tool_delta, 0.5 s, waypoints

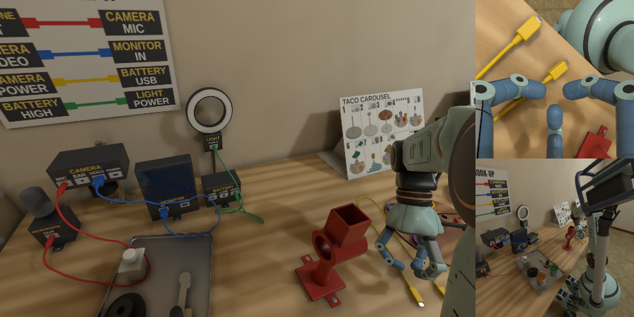R 378 448 219, -3 82 -57, -88 -29 -38, 21, tips 0 -19 133, 16 9 133, -16 9 132. Base. Camera 487, 0 56 83, 100 0 0

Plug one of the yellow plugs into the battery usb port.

R502494539498499503501t500500500i500500500m500500501
